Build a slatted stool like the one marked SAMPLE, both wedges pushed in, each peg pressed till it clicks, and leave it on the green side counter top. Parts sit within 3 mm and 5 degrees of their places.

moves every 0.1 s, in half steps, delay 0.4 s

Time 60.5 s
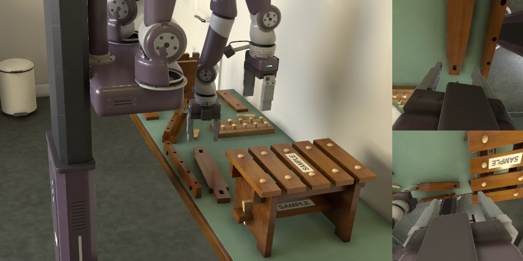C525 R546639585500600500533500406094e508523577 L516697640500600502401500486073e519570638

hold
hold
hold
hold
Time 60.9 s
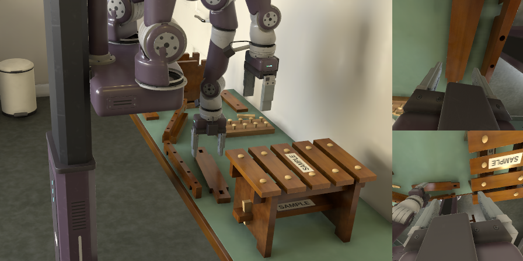C525 R546639585500600500533500406094e508523577 L519702629499600501402500480073e518575629

hold
L497498503
hold
hold
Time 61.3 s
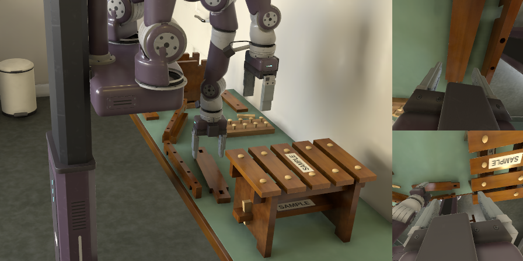C525 R546639585500600500533500406094e508523577 L519703629500600501402500480073e518576629

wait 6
L500516500498498499500
L501534498
L499540497500498500500
L498538499
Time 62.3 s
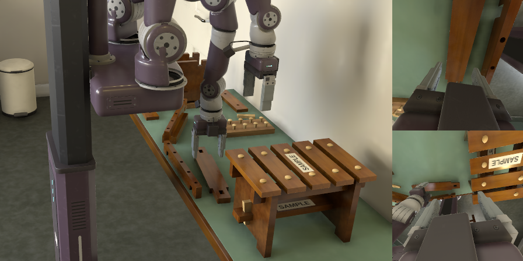C525 R546639585500600500533500406094e508523577 L519703629500600501402500480073e518576629

L497532501
L497522501
L497510501
hold
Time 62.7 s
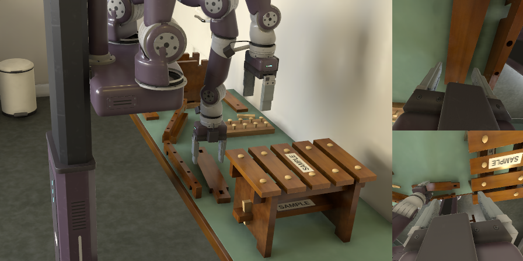C525 R546639585500600500533500406094e508523577 L520709629499600500402500479073e519582629

L497500501
L497500501501500498460
L497498501501500498460
L497498501500500500460
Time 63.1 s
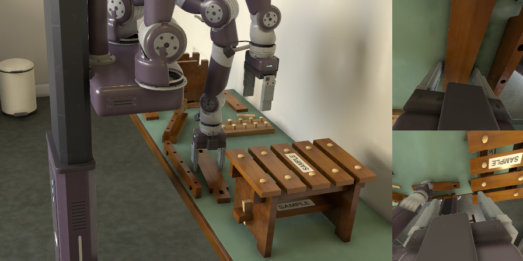C525 R546639585500600500533500406094e508523577 L520714629500600500402500479073e520587629

L500498500498500499490
L500496500498500499490
L498486499500500500490
L497472501
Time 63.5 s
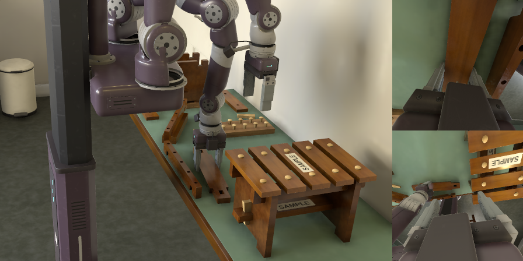C525 R546639585500600500533500406094e508523577 L520714629500600501402500479057e519587628

L497460501
L497454501
L497460501
L497470501
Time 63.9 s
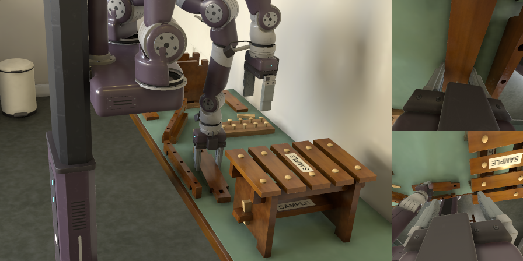C525 R546639585500600500533500406094e508523577 L520713629500600500402500479057e519586629

L500482500
hold
hold
L497498501
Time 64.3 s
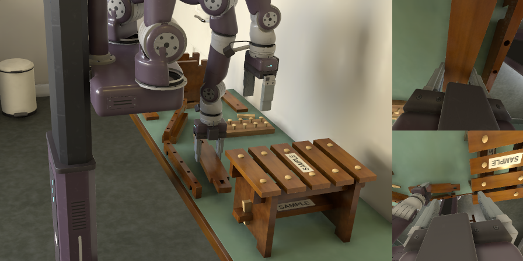C525 R546639585500600500533500406094e508523577 L520705629500600500402500479057e518578629

L496496500
L490482498
L484464496498500499500
L477442494
L469428491
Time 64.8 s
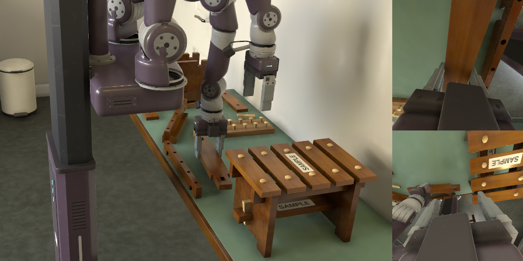C525 R546639585500600500533500406094e508523577 L520703629500600500402500479057e518576629

L467428490
L471434491
L479450494
L484466496502500501500
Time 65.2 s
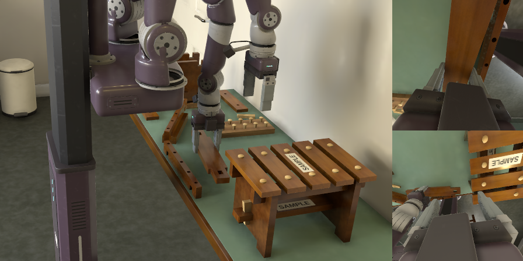C525 R546639585500600500533500406094e508523577 L517696628500600500402500479057e515569629

L492484499
hold
L498498499
hold
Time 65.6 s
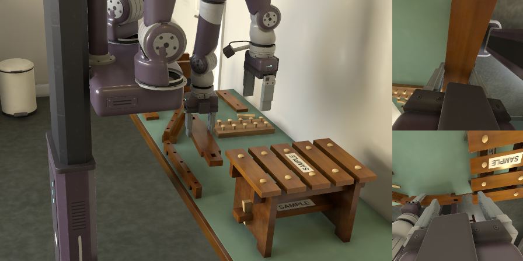C525 R546639585500600500533500406094e508523577 L511682626500600500402500478057e508555628

hold
B500505500
B499512500
B498521500
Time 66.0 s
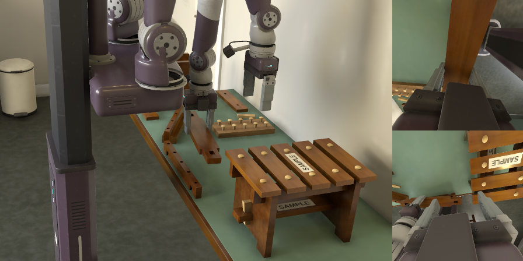C525 R546639585500600500533500406094e508523577 L510680625500600501402500479057e507554627

B497530500
L495496507498500499500 B497539500
Re501500498 Le506500496 B496546499
B495553499
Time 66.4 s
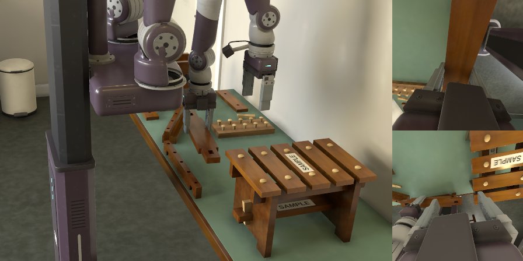C525 R545639587500600501533501406094e507523579 L509680628500600501402500479057e506554629

B495558500
B495563500
B495566499
B494569499
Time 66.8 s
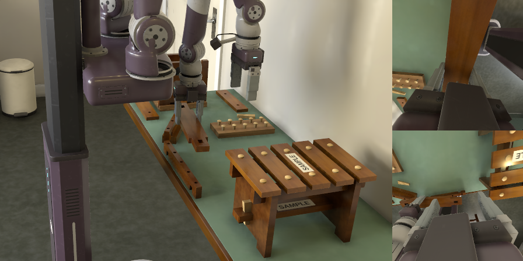C525 R537639604500600500533500406094e501523594 L502680645500600501402500479057e500553644

B494570500
B494570500
L498498499 B494569500
B494567499
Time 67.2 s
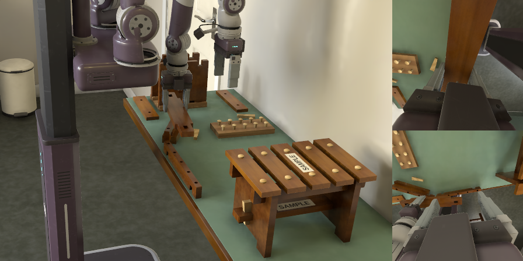C525 R526639629500600500533500405094e490523618 L490680669500600501402500479057e489553668

B495563499
B495558500
B495553500
B496546500
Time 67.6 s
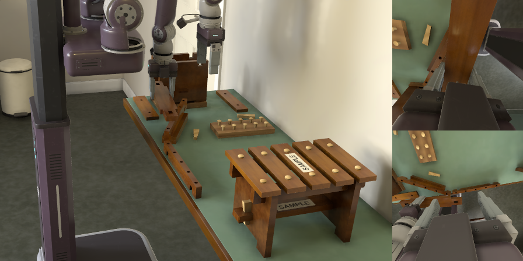C525 R514639657500600500533500405094e477523645 L478680697500600500402500479057e477553695

B497538500
B498531499
B498522499
B499513500
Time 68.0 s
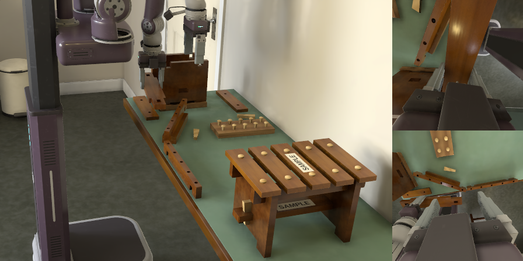C525 R503639679500600500533500405094e467523668 L468680720500600500402500479057e466553718

hold
hold
hold
hold
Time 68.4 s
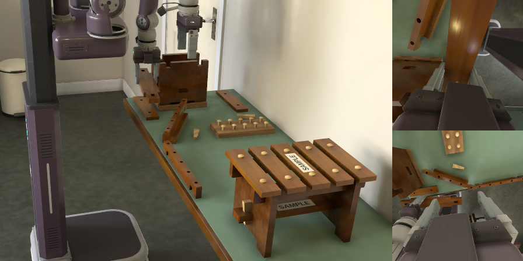C525 R499638690500600500532500405094e461523681 L463680731500600500402500479057e461553731

hold
hold
hold
hold
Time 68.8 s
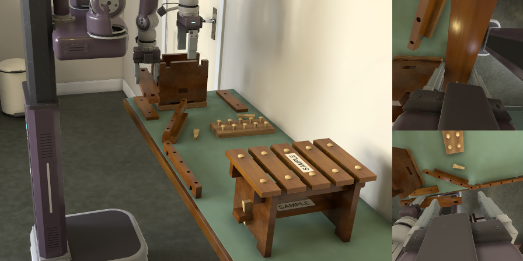C525 R499639690500600501532501405094e461523682 L463680730500600501402500479057e460553732

R497504518500500500460 L492494516
R497512542500500500460 L485492535
R497520571498500499460 L478488560
R497526595500500500485 L471486579
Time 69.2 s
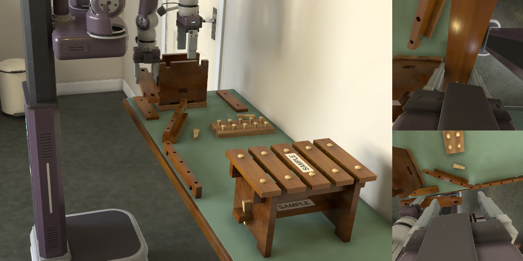C525 R499639690500600500532500405094e461523682 L463680731500600500402500479057e460553732

R497530612 L466484592
R497532618 L462482601500500500500
R495534622 L461480605
R495534622503498499500 L461480605
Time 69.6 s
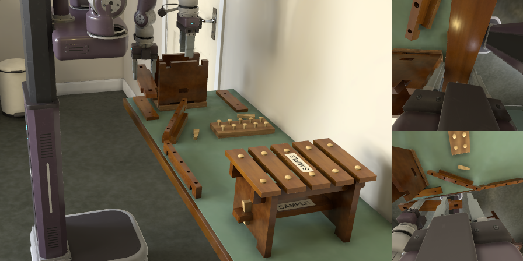C525 R499642701500600499532499405040e463525687 L460679740500600500402500479057e461552737

R496534620 L460482601
R495532616 L463482595502498501500e464486619
R497528601 L469484582
R496522584 L476486566
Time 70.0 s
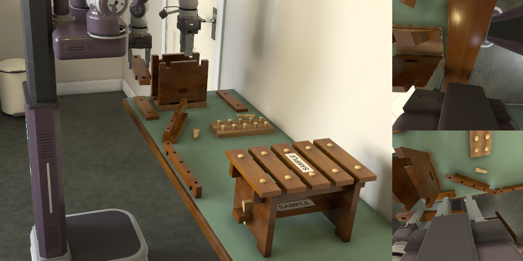C525 R499650726500600499533499405040e469532702 L453675762500600499402500480057e464550758

R497516559 L483490547
R499510538 L487494529502500501500
R499504519 L493496512
hold
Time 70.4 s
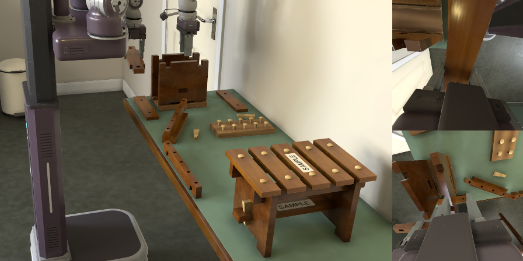C525 R499657749500600498533498406040e471542717 L446672782500600499402500479057e458547784

hold
hold
L498496499
hold
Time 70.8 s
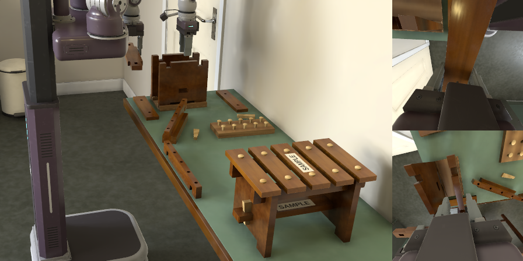C525 R499659756500600499533499406040e471547723 L444671788500600500402500479057e453545793

hold
R500498496
hold
hold
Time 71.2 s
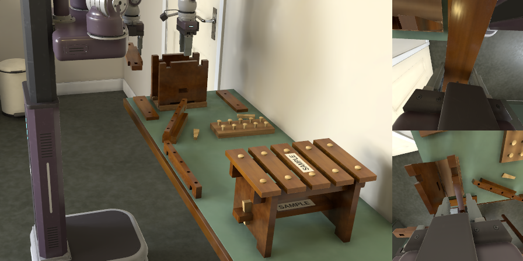C525 R499659756500600500533500406040e471547723 L444671788500600500402500479057e453545793

L499498497
hold
hold
hold
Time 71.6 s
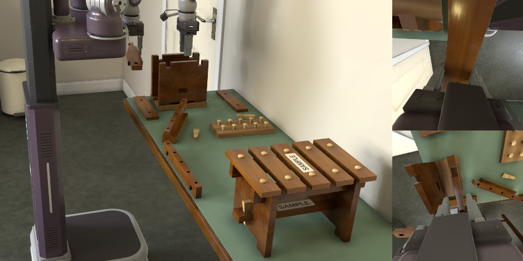C525 R499659756500600500533500406040e471546723 L444671788500600500402500479057e453545793

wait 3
R496514494
R493532491
R495542492
R498542495
R497534497
R497524497
R497516497
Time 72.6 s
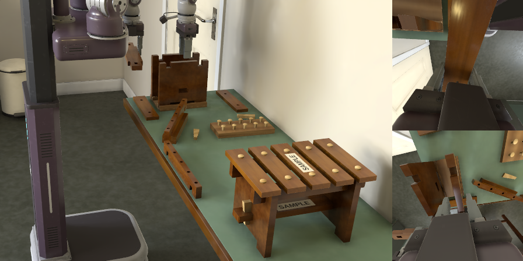C525 R498662755500600500533500406040e472548724 L444671788500600500402500479057e453545793

R499514497
R499518497
R501522498
R501528498
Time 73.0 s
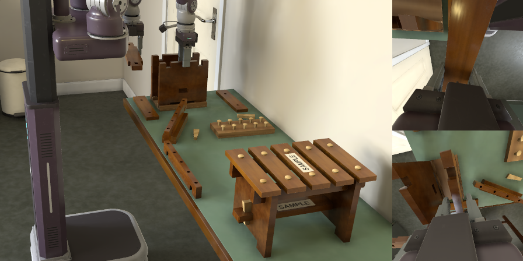C525 R498670755500600500533500406040e474554726 L444671788500600500402500479057e453545793

R499534497
R498530499
R496522499
R497510497
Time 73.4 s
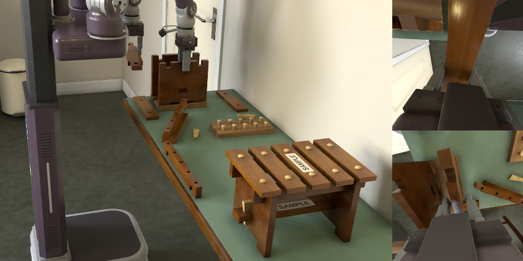C525 R498674755500600500533500406040e475557727 L444671788500600500402500479057e453545793

R499502497
hold
R499498497500498500460
hold
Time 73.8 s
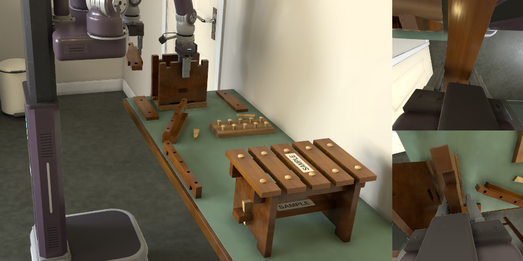C525 R498681755500600500533500406040e476562729 L444671788500600500402500479057e453545793

hold
hold
hold
hold
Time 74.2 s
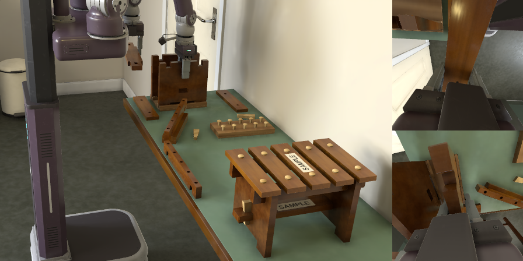C525 R498682755500600500534500406022e476562729 L444671788500600500402500479057e453545793

R499486497
R501472498
R501456498
R499446497
R498432499
R498426499
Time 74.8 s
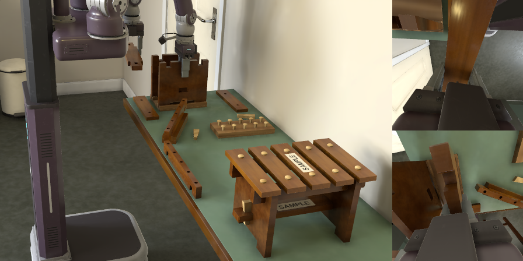C525 R498680755500600500534500406022e476562729 L444671788500600500402500479057e453545793

R499428497
R499436497
R499450497
R499466497
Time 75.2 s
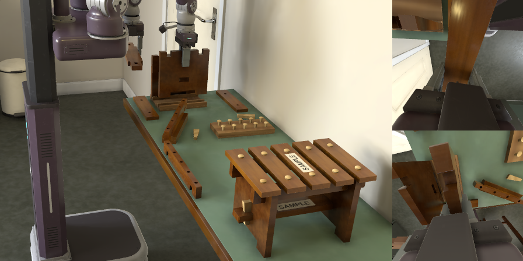C525 R498668755500600500534500406022e474554726 L444671788500600500402500479057e453545793

R498480499
hold
hold
hold
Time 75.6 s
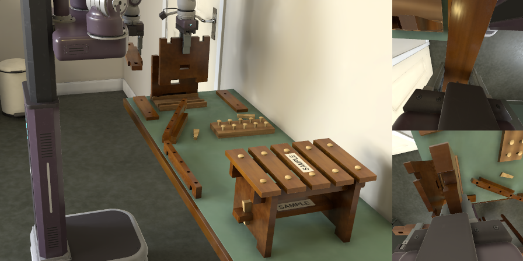C525 R498656755500600500534500406022e470545721 L444671788500600500402500479057e453545793

B497496500
B491486500
B483474500
R497494486 B477466500
B477467500
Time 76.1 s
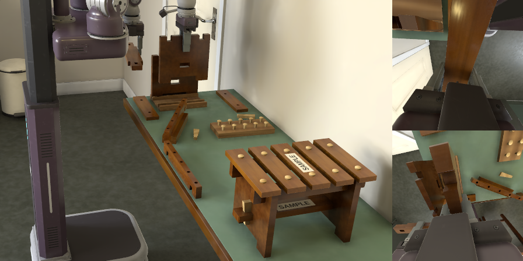C525 R498655755500600500534500406022e469544721 L444671788500600500402500479057e453545793

R496496494502502501500 B483475500
hold
R504500517
hold
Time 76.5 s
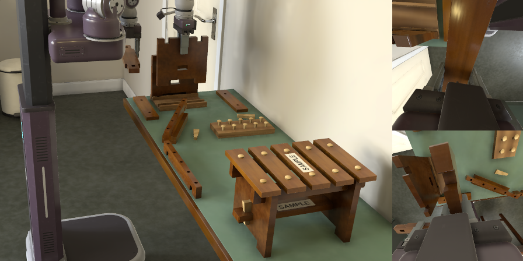C525 R495655744500600499534499406022e466543709 L441671777500600500402500479057e451545781

hold
hold
hold
hold
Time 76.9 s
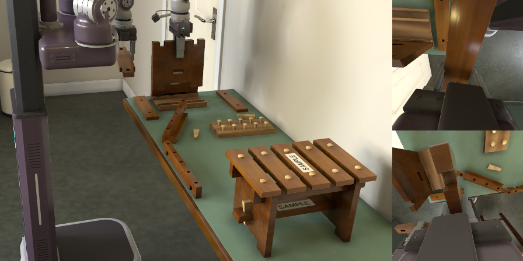C525 R493655735500600501533501406022e465544702 L438671768500600501402500479057e448545774

hold
hold
hold
R494498481502500501500
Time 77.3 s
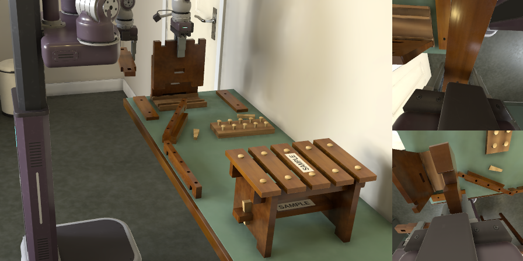C525 R493655736500600500533500406022e465543702 L439671769500600500402500479057e449545774

R492500459504500501500
R493502433506500502500
R493504416507500503500 L500498494
R489506402507500503500 L511500483500498500500
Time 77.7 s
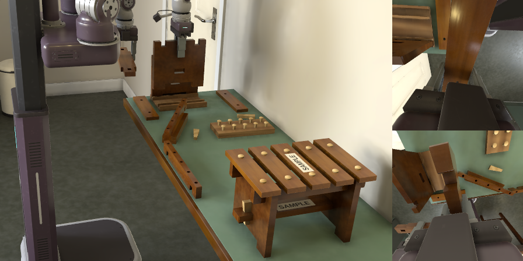C525 R493655737500600500533500406022e465544702 L439671770500600500402500479057e448545774

R489508391507502503500e503488469 L524502469500496500500e512502455
R489510387507502503500 L544504450500494500500
R488510384509500505500 L559506432498492499500
R488508389509500505500 L568508421498492499500
